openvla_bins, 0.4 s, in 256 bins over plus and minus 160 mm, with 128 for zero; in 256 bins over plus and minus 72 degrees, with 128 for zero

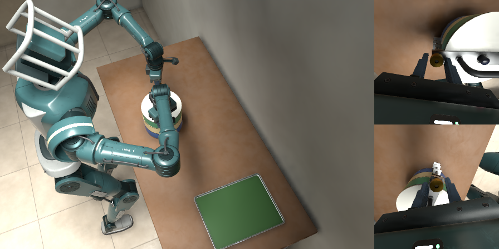R -97 -8 1498, 0 53 85, -75 56 -35, 37. L -131 -186 1611, 1 54 84, -4 84 -54, 37. Base. Camera 1435, -1 -53 -85

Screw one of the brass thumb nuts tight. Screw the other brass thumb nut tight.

128 128 128 127 89 66 86 128 128 128 127 85 61 86 128 128 128
